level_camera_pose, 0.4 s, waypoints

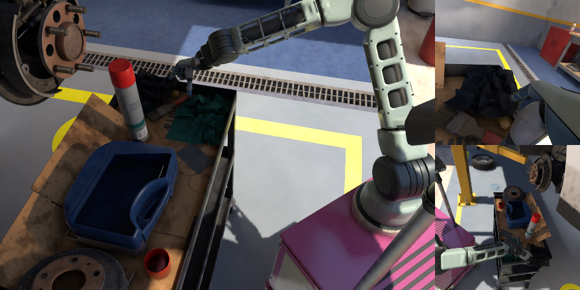R -135 834 929, -36 88 -30, -64 0 76, 62, tips 13 -11 103, 13 90 104, 5 39 71, -9 35 70, -18 35 75. Camera 1705, -1 78 63, 100 1 0
R466709482464588470436500576062t500500500i500500500m500500500r500500500l500500500

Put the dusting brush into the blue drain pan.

R466709482464588470436500576059t500504501i499496501m500498491r501499486l500497476
